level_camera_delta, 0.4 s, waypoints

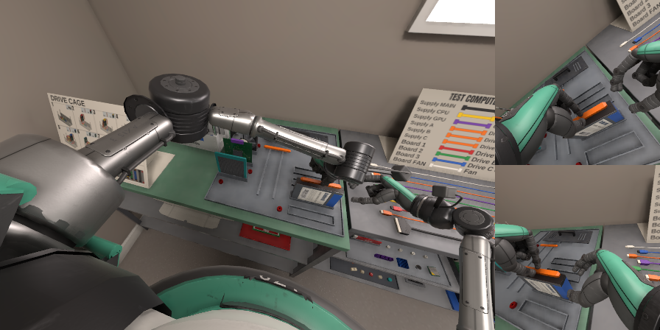R 335 456 267, -72 67 21, 28 -1 96, 36, tips 15 21 125, 24 72 126, 7 72 126, -10 40 66, -21 39 60. L 235 430 297, 0 100 0, -24 0 -97, 0, tips 15 -33 124, 16 -52 126, 6 -43 74, -10 -41 66, -21 -39 60. Base. Head 17 49. Camera 563, -1 77 64, 100 1 0

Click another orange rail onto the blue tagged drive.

R500500500500500500501t500500500i500500500m500500500r500500500l500500500 L500514499500500500501t500494501i500502500m500499500r500501500l500499500 B500500500 E500499
